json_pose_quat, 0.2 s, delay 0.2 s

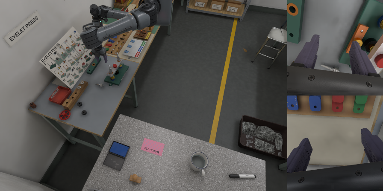R 517 -138 935, 0 0 -100, 0 100 0, 94. L 421 192 920, 0 0 -100, -99 10 0, 58. Base. Camera -63 1172 1919, 9 -55 -83, -99 -12 -4
{"right": {"position": [0.517, -0.138, 0.935], "rotation": [0.000, 0.000, 1.000, 0.000], "gripper": 0.094}, "left": {"position": [0.421, 0.192, 0.920], "rotation": [0.001, 0.671, -0.742, -0.002], "gripper": 0.058}, "base": [0.000, 0.000, 0.000]}

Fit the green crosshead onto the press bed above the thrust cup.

{"right": {"position": [0.517, -0.138, 0.936]}, "left": {"position": [0.496, 0.166, 0.882], "rotation": [-0.001, 0.637, -0.771, 0.000]}}
